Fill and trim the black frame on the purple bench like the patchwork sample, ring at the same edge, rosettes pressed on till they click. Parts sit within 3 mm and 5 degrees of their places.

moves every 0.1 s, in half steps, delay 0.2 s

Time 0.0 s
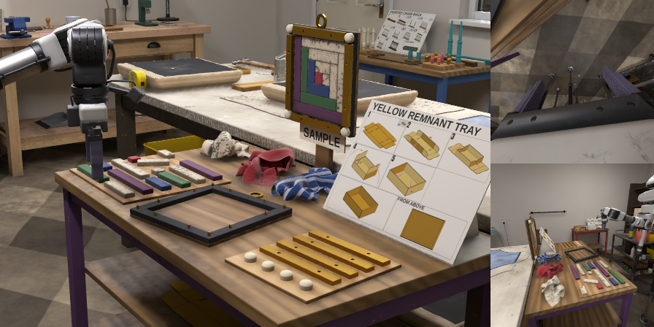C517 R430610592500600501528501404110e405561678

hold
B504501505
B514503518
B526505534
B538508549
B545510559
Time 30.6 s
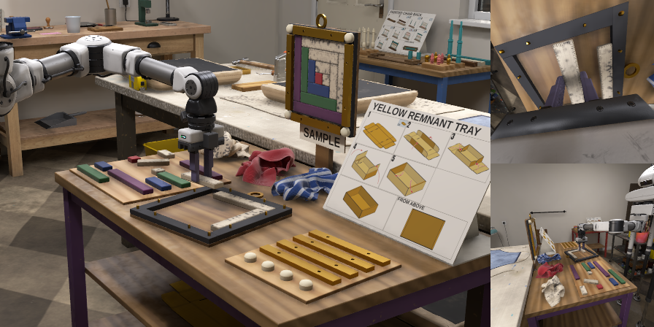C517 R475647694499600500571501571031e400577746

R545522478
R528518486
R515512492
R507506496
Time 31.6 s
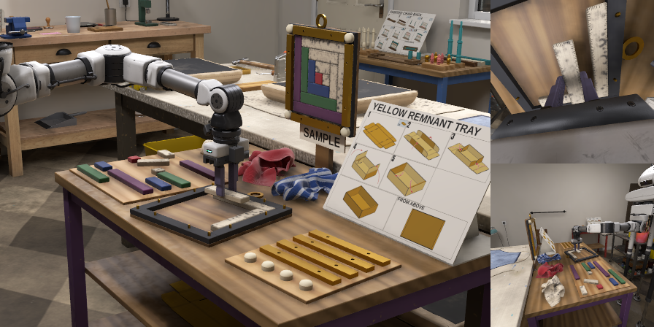C517 R489653687500600500569500572031e415582736

R505502512
R509508519501498499500
R513512523
R512516519503500500500
R508518515
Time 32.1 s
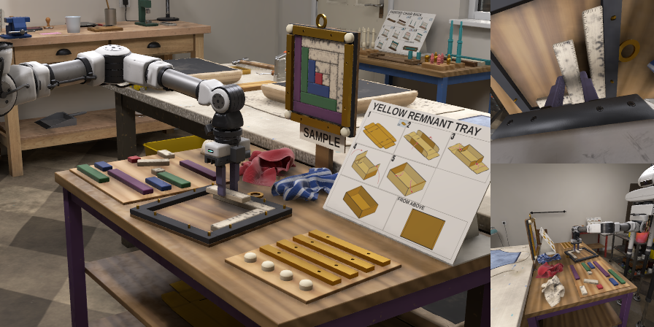C517 R490654689500600500569500573031e414583736

R504514507
R500510503
R500510500
R500512500
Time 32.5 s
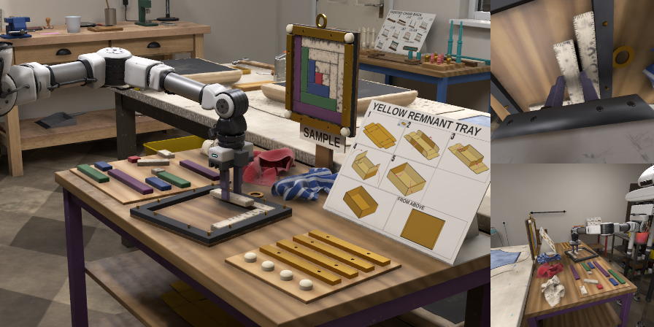C517 R492657692500600502569499573031e415584736

R503512500
R506510500
R508506500
R508504500
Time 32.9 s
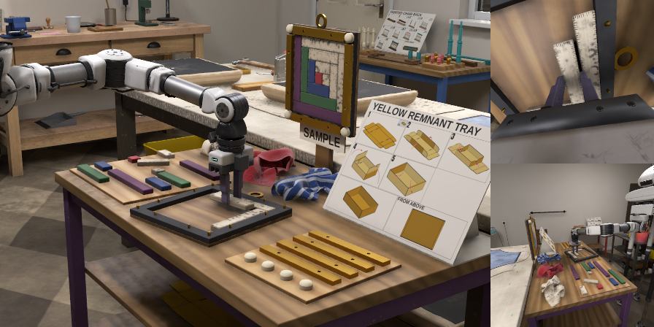C517 R492659692500600502569499573031e415585736

hold
R501502499500500500510
R500500500500500500507
hold
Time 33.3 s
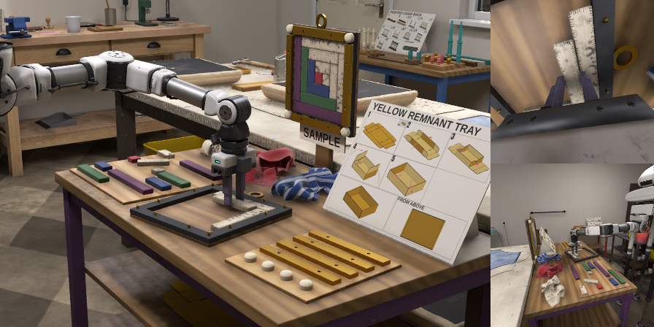C517 R493661692500600502569499573031e416586735

hold
hold
hold
hold
hold
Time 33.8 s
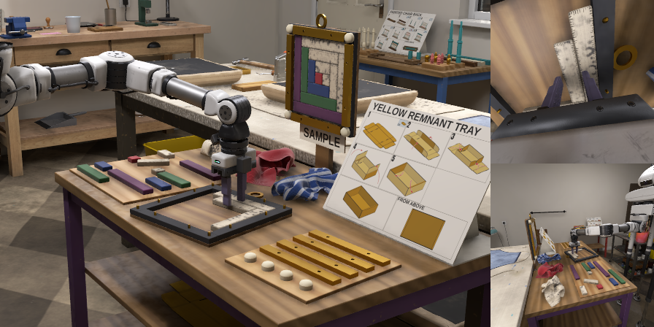C517 R493661692500600502569499573038e416586735

R500492500
R500484500
R495472507
R488462519500498500500
R473460538500494500500
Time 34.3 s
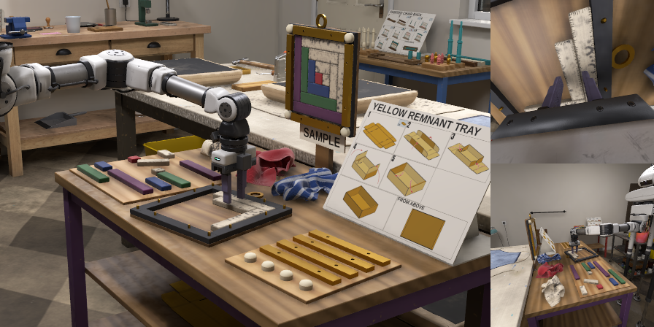C517 R493659692500600502569499573038e416585735

R460464555500490500500e450486540
R453470570500486500500
R445476579499482501500
R441480583499478501500
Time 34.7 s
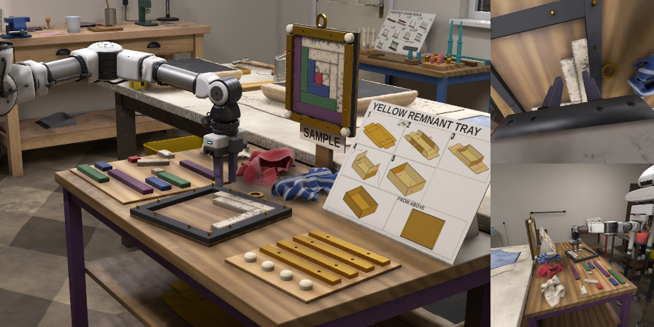C517 R488651700500600502566499576038e409581741

R441484583500476500500
R442490585500476500500
R439494585500476500500
R439496585500474500500
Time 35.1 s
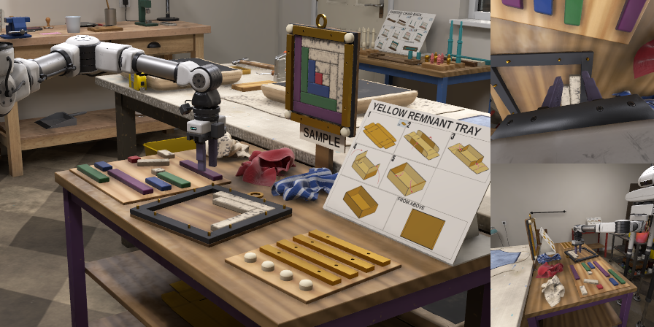C517 R474646720500600501551499586038e392578750

R441496583499472501500
R441498583499472501500
R440500586500472500500
R440502586500472500500
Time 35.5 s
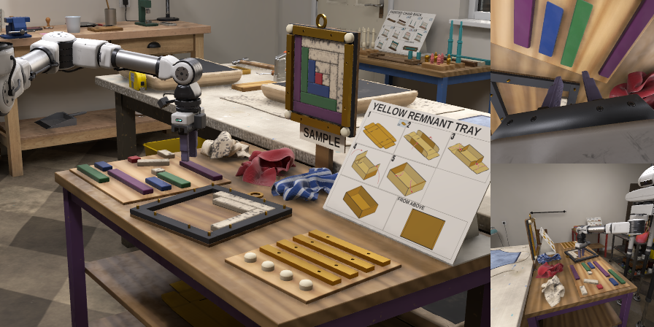C517 R460645738500600500532500595038e375576756

R440504586500472500500
R439506585500474500500
R441508583500476500500
R441512583500478500500
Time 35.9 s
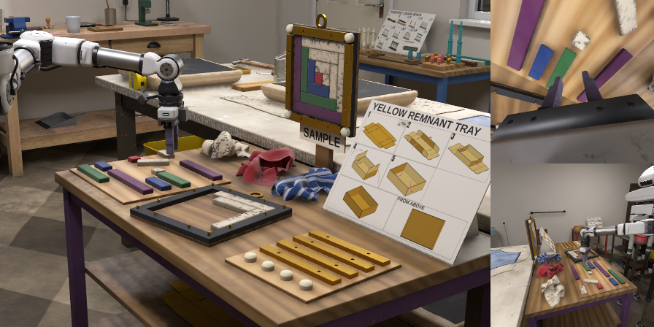C517 R447646757500600500512500599038e359576758

R442514582501478501500
R445516577501482501500
R451518568500486500500
R460518555500490500500
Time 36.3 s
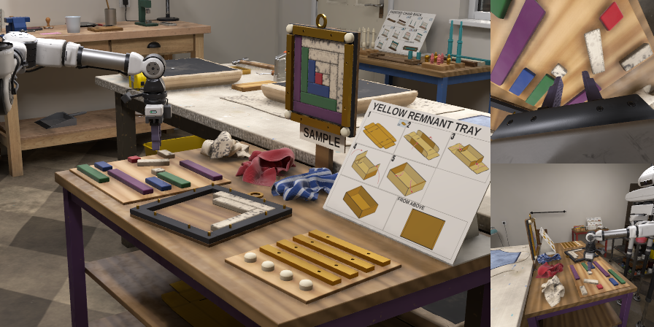C517 R435648773500600500497500600038e347577758

R471516542500494500500
R482514527
R489510515
R495506507
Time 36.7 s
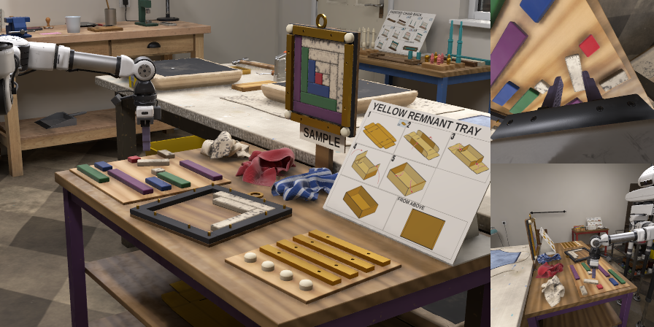C517 R426652786500600500488500599038e342579758

R499502501
hold
hold
hold
R507502499
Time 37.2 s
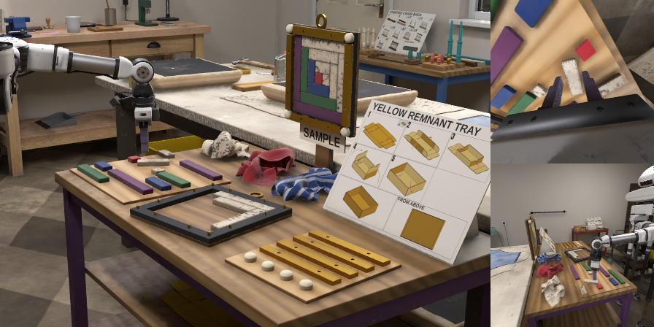C517 R425653787500600500488500599038e341580758

R516508499
R523518498501498501500
R527528500
R521532500
R508532500
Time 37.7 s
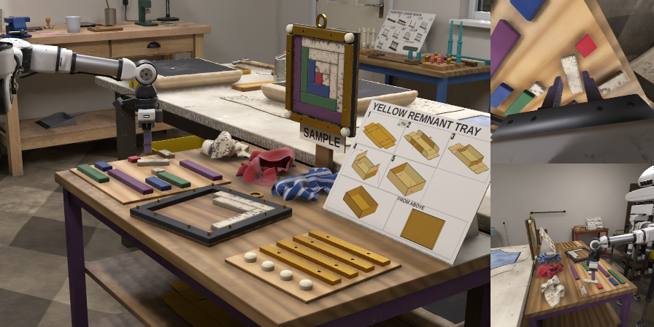C517 R427654787500600500488500599038e344581759

R501524499
R500516500
hold
hold
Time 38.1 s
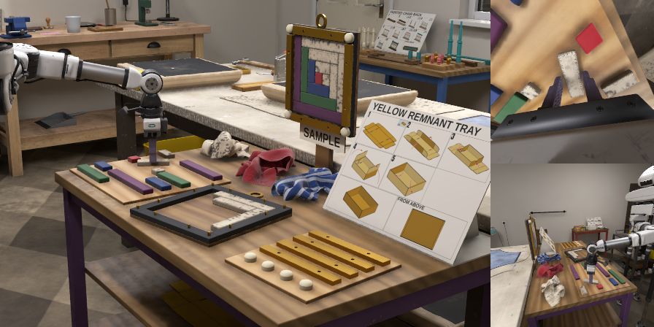C517 R431661787500600500488500599038e347585759

R499500501503500500462
hold
R500500500500500500500
hold
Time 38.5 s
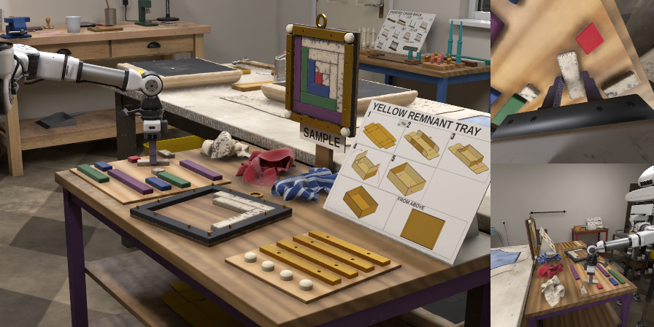C517 R431662787500600501488499599038e347585759

hold
hold
hold
hold
hold
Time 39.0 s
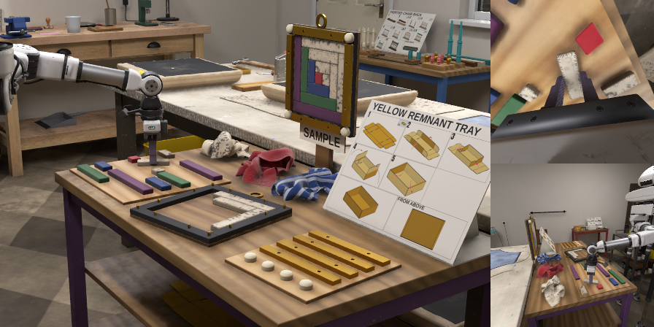C517 R431662787500600501488499599031e347585759

hold
R500492500
R500482497
R505466490
R514456479e499484499
R526456457500496500500
R539460433499492501500
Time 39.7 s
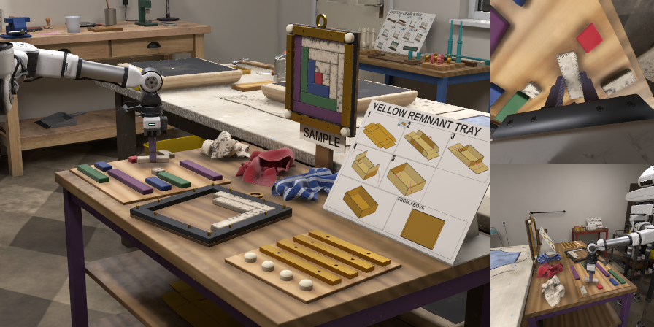C517 R431660787500600501488499599031e347583759

R548468416499488501500
R553474409500486500500
R556480407499484499500
R556486404499482499500
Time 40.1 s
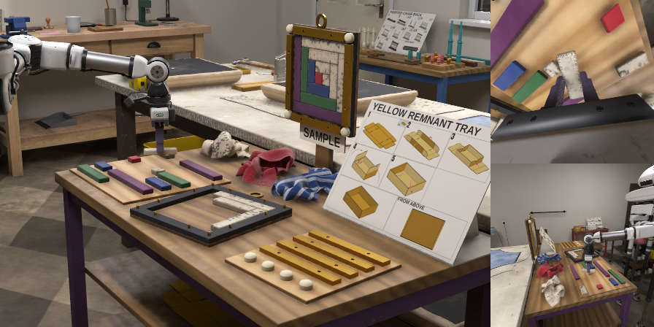C517 R439650773499600501482499598031e351578759

R556490404499480499500
R556492404500480500500
R556494404499480501500
R556496404497478500500
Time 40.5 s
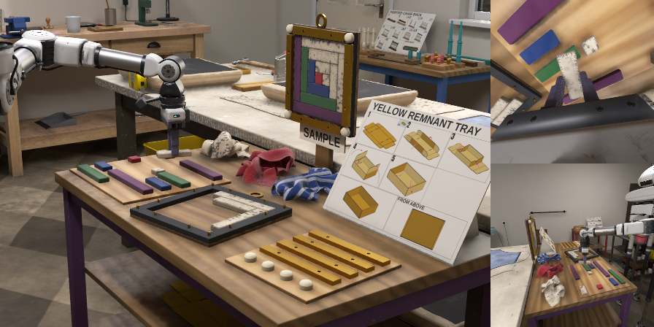C517 R451646753500600501469499595031e362575758

R556498404499478499500
R556500404500478500500
R556502404500478500500
R556504404499478499500
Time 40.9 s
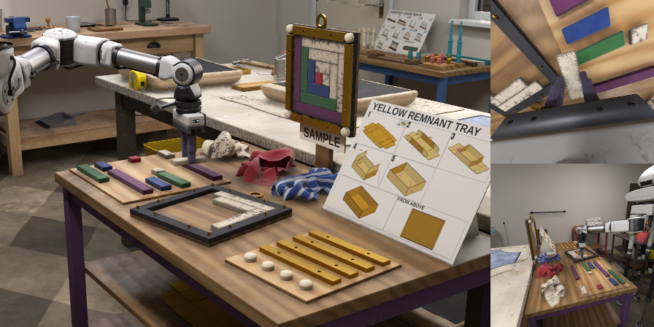C517 R462645734500600500456500590031e378574755

R556506404499480499500
R556508404500480500500
R556510404500482500500
R554512405499484499500
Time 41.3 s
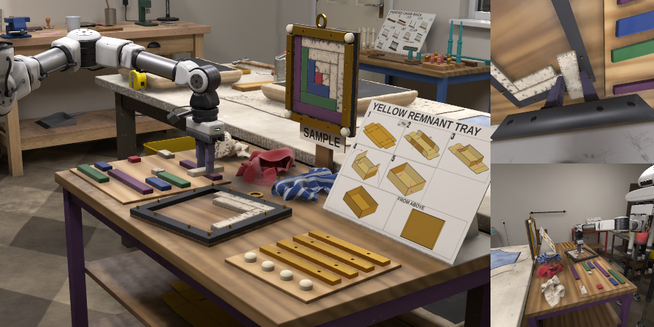C517 R474646713500600500442500581031e395574748

R551514411499486499500e568518450
R547516417500488500500e564520448
R539518433500492500500
R529518449500494500500
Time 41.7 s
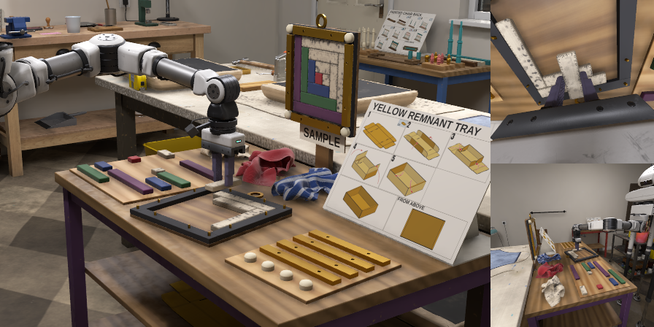C517 R487648692500600500431500573031e412576737

R519516467
R511510482
R505504493
hold
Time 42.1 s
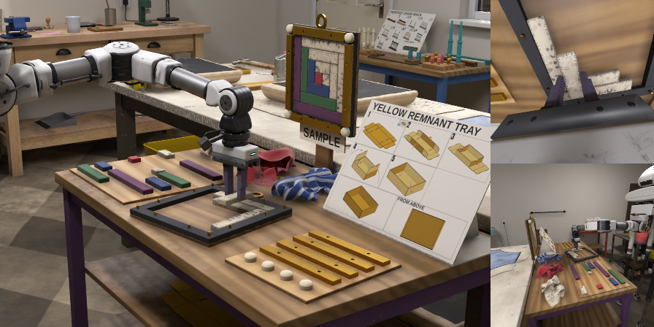C517 R495653678499600500427500568031e422580728

R500500500
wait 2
R496500496
R489502491501500499500
R482506486
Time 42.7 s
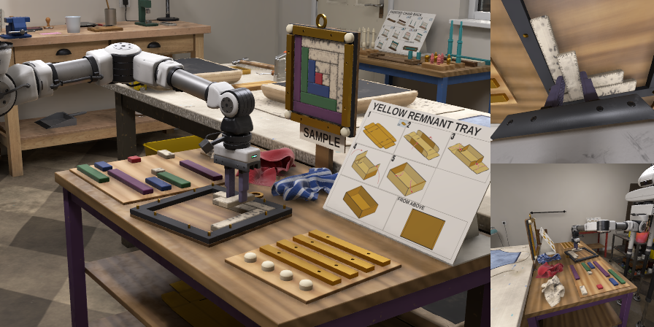C517 R495653677500600500427500568031e422580728

R477510480501500499500
R478514482
R484514488
R490514492
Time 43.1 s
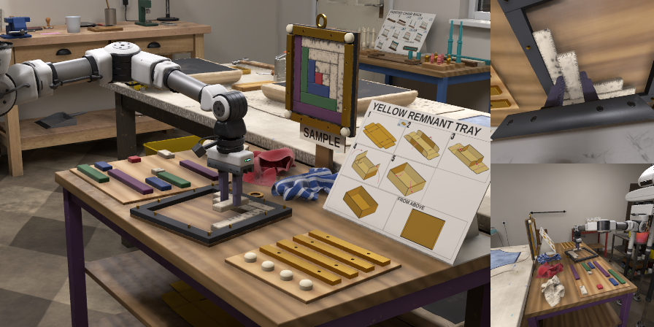C517 R491655673501600501427500568031e422580728

R497512497
R499512499
R500512500
R503512500
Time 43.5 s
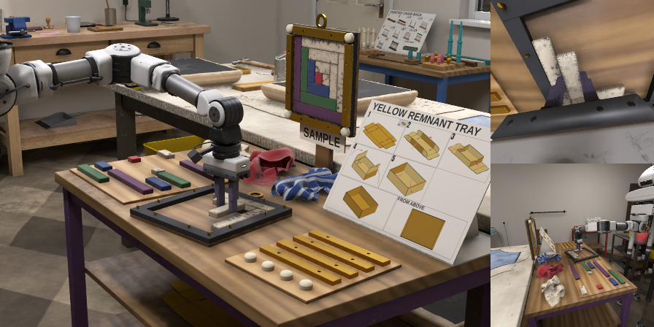C517 R490658672501600501427500568031e422581729

R506510500
R508508500
R508504500501500499500
R506502500
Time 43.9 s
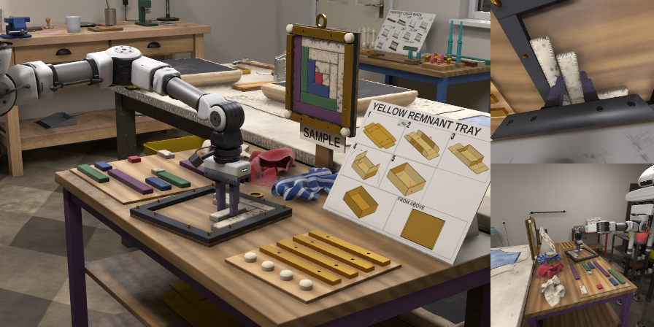C517 R490660672501600501427500568031e422582728

R503500500500500500510
R500500500500500500507
hold
hold
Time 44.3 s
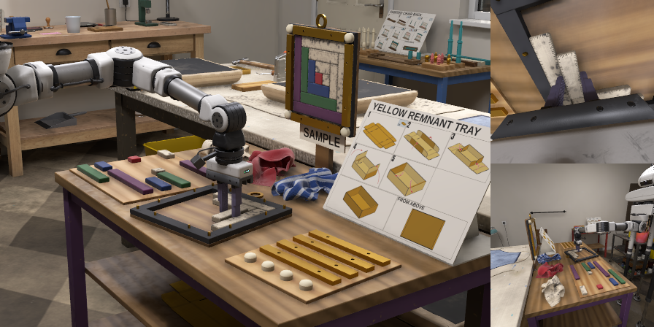C517 R491661672501600501427500568031e423583727

hold
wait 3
R500492500
R500482503
R495472512
